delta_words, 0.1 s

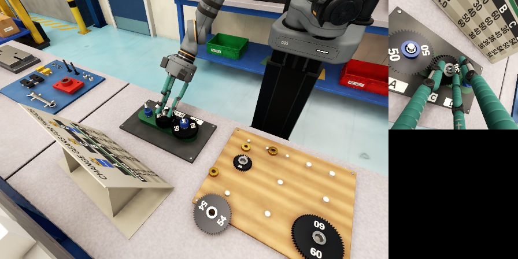R -141 514 552, -46 77 -45, -53 -64 -55, 38. Base. Camera 1436, -4 75 66, 100 5 0

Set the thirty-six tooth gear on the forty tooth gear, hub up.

R right 1 up 1 near 1 open 10
